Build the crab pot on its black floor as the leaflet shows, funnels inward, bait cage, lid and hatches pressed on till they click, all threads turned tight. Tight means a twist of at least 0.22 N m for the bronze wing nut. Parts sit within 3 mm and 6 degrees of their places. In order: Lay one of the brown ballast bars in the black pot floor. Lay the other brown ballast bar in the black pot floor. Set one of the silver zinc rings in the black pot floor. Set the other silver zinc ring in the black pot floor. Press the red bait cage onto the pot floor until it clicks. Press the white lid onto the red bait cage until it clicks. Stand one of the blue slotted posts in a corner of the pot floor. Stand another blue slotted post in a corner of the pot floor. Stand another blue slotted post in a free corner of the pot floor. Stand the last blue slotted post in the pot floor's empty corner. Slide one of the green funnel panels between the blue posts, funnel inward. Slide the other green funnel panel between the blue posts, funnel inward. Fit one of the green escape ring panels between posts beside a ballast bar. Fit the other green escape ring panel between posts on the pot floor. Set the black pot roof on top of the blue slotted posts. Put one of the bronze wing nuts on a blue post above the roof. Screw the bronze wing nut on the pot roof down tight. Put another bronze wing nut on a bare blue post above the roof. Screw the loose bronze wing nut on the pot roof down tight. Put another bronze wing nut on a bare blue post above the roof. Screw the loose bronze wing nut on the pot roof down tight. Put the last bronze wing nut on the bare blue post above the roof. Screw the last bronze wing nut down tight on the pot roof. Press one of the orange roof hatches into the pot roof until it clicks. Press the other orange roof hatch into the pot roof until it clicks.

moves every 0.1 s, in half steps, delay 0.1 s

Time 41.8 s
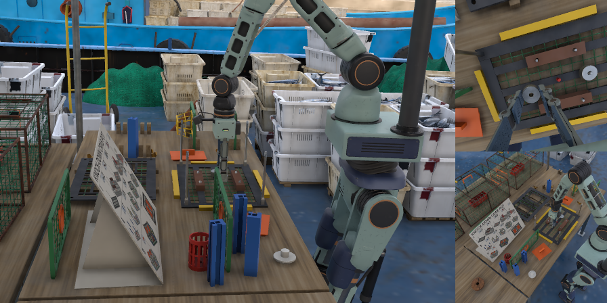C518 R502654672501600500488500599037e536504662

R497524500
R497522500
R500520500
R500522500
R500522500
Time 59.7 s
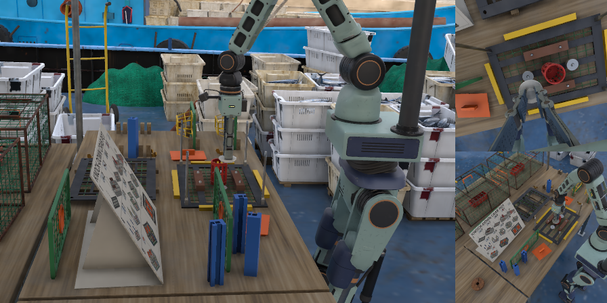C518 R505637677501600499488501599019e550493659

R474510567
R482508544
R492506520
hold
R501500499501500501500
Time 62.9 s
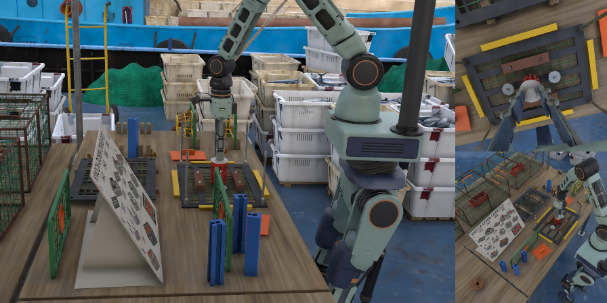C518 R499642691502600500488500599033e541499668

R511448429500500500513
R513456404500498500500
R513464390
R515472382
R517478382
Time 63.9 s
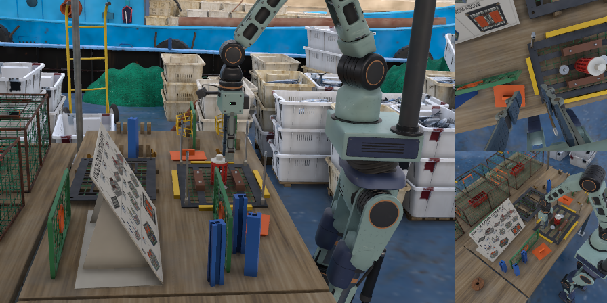C518 R506626632501600501486499599046e562489641

R515492380
R515492380497498500500
R513492381
R515492380
R516490381500498500500
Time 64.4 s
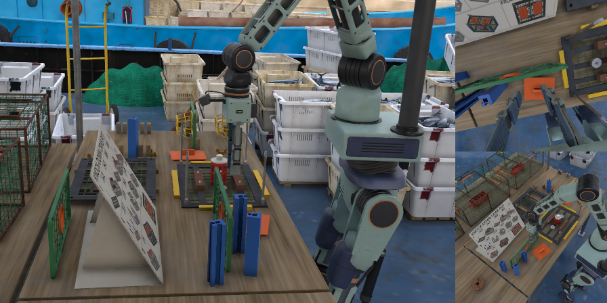C518 R510623600500600501485499599046e566492629

R515492391
R513494404
R512496428
R508498452
R503500477
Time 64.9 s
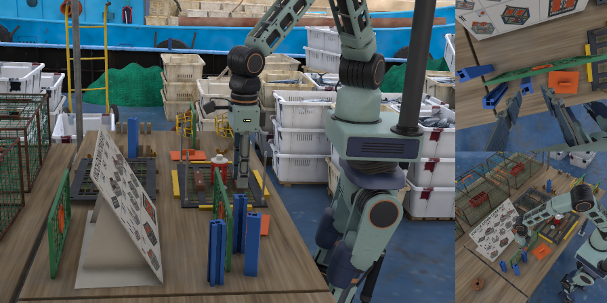C518 R513622578500600501484499599046e567497620

hold
hold
hold
R501520501
R503544500500502500500
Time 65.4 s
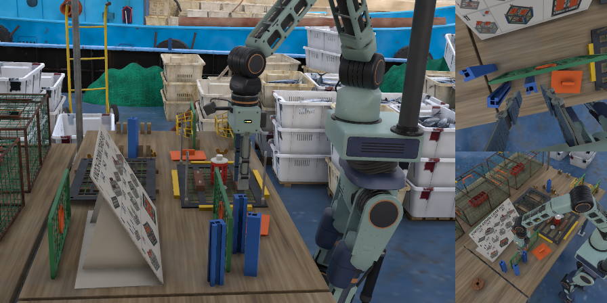C518 R513623577500600501484499599046e567498618

R503560500e487524473
R500564500e484528473
R500552500e484524482
R499538501499500501460e489518489
R500520500499500501460e494508494
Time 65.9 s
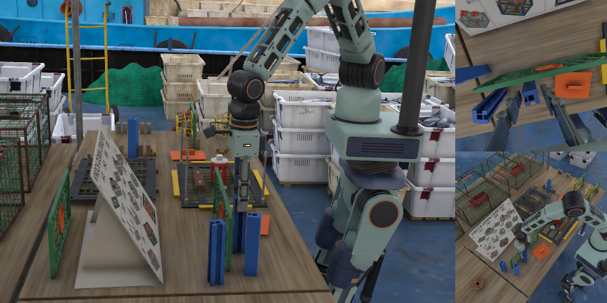C518 R513638577500600501485499599045e563504612

R501508501500500500460e497502497
R500502500500500500465e499500499
hold
hold
R501484507
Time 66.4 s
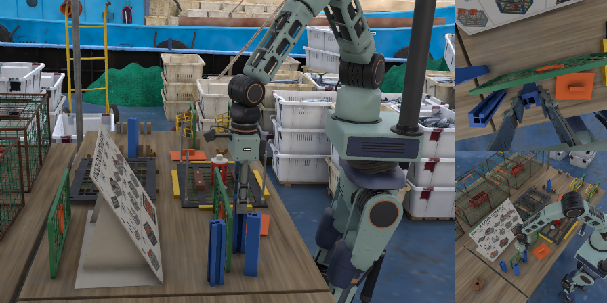C518 R514639577500600501485499599029e562505612

R503466517500504500500
R507454547500512500500
R509452576500518500500
R505454600500524500500
R501458610501528499500
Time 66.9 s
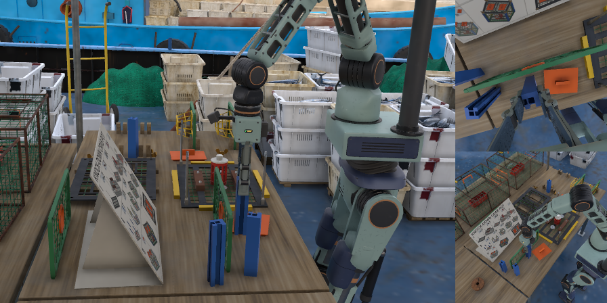C518 R515628592499600500497500600029e568494623

R497462615501532499500
R492466616501534499500
R488470617501534499500
R485472618501534499500
R484474616501536499500
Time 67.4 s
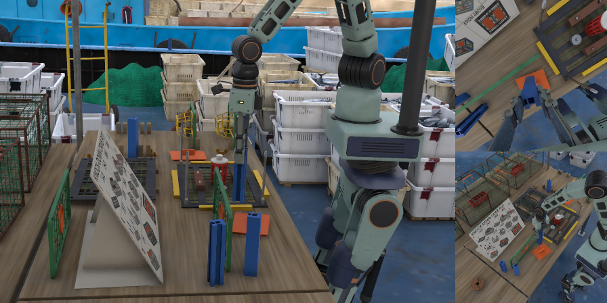C518 R514620620500600500525500597029e571486637

R483474615503536500500
R483474615503536500500
R484474616501538501500e507492530
R485474618500538500500
R487472616501538499500
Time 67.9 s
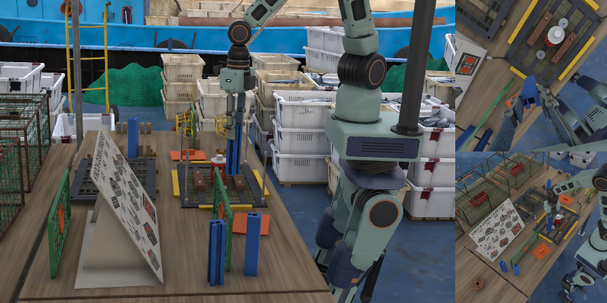C518 R510612651500600499557501582029e574482649

R487470616503538500500
R491470615503536500500
R497468615503536500500
R500468615500536500500
R504466616500536500500
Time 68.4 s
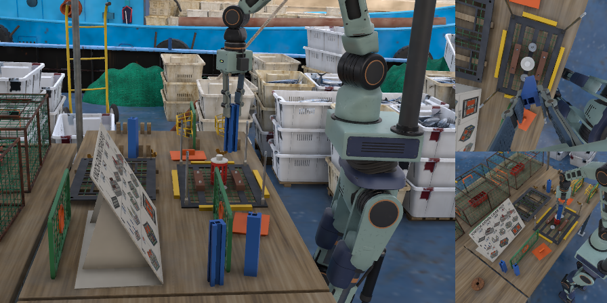C518 R508603686500600499583500555029e573481658

R512466616501534499500
R518464613503534500500
R525464612503532500500
R532468610503530500500
R536474609500526500500
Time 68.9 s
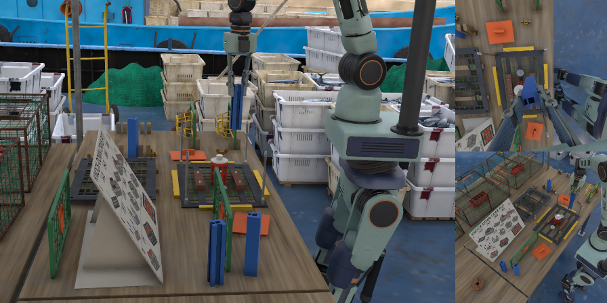C518 R513595713500600500595500530029e571482663

R539482600500522500500e475510520
R538490587501518499500
R530498563503514500500
R520502542503508500500
R510502521
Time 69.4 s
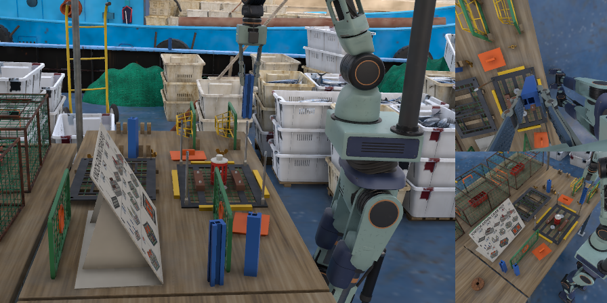C518 R523592737500600500599500512029e565484670

hold
hold
hold
R500508500
R500518500500502500500
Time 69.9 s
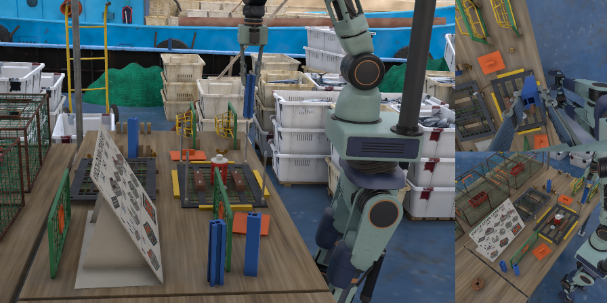C518 R523592738500600500599500512029e564485670

R500522500
R500520500
R500524500
R500532500
R500548500
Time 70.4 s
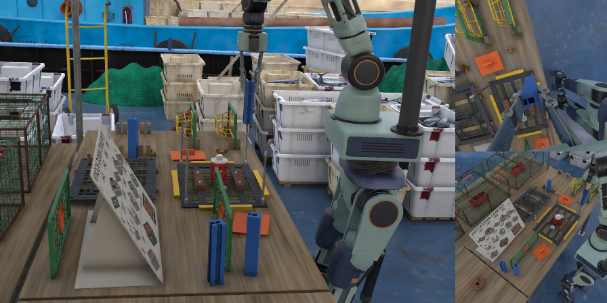C518 R523598738501600500599499511029e562486670

R500564500
R500574500
R500576500
R500578500
R501576499
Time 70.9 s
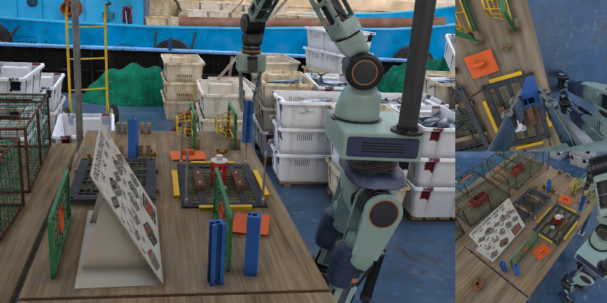C518 R523617738501600500599499511029e552491674

R501568499
R500560500
R500548500
R500536500
R500526500
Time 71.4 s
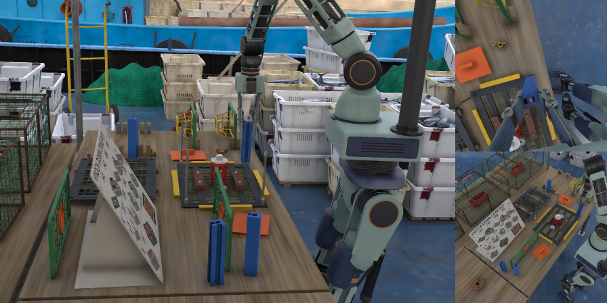C518 R523634737501600500599499511029e544499681

R500522500
R500512500
R503508500
hold
hold
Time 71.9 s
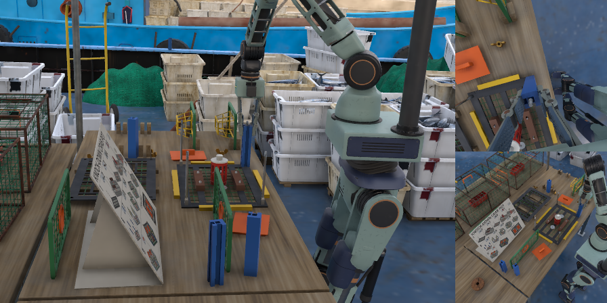C518 R523636737500600500599500511029e542501682

R500490500
R500474500
R500456500e513484479
R500450500
R500448500
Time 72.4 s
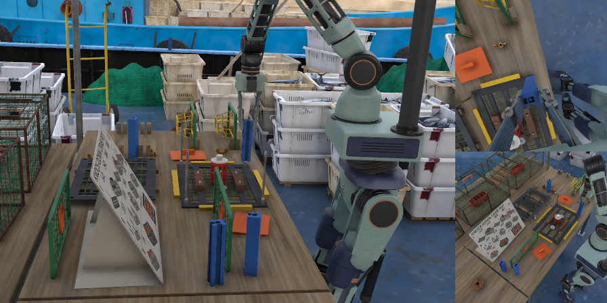C518 R523629737500600500599500511029e545497679

R500448500
R501450501
R500450500
R500450500
R500450500
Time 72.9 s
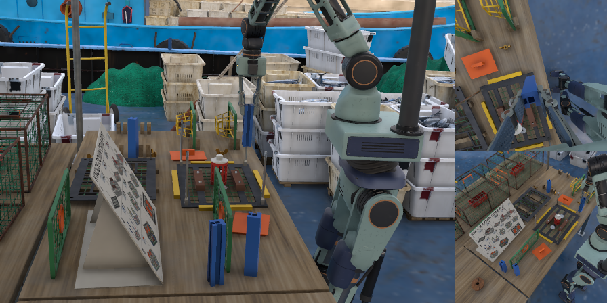C518 R523616738500600500599500511029e551492675

R500452500
R500450500
R500450500
R500450500
R500450500
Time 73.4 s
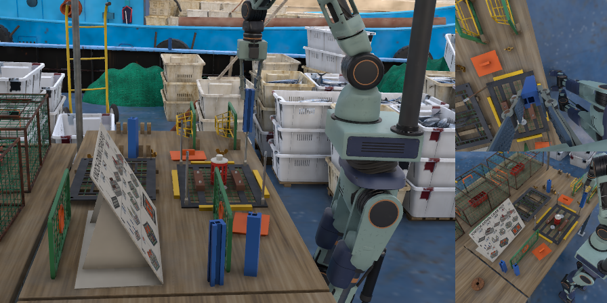C518 R523603738500600500599500511029e559487672

R500452500
R500458500
R500466500
R499480501
hold
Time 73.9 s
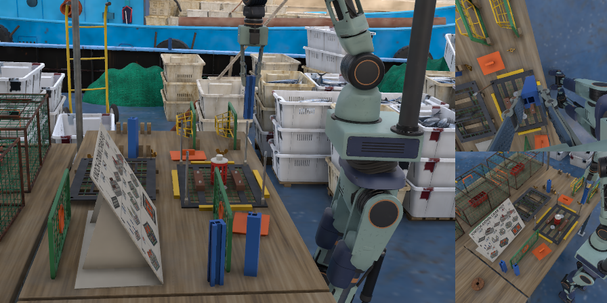C518 R523591738500600500599500511029e565484670

hold
hold
R499510499
R499518499
R499520499
